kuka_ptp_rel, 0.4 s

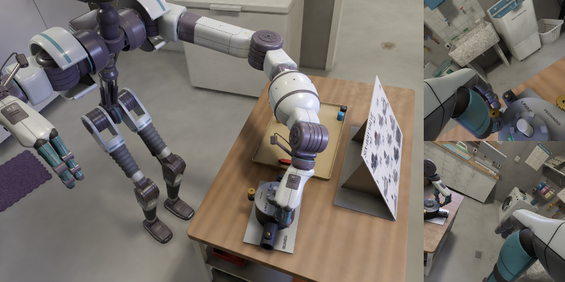R joints 103 94 -42 126 -88 88 -146, 496 -455 1293, 0 0 -100, 100 0 0, 119, tips 21 -14 152, 30 130 154, 6 130 155. L joints 103 20 -84 66 100 -56 -37, 859 -63 921, 1 0 -100, -25 97 0, 16, tips 23 -38 153, 33 -75 155, 9 -75 154. Torso joints 463. Base. Camera 1124 -569 1795, -52 49 -69, 76 64 -12

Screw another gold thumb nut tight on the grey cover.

L: PTP_REL {A1 -0.87, A2 -9.84, A3 6.92, A4 -19.43, A5 6.81, A6 -22.01, A7 -37.25}
L: GRIP(1.5)
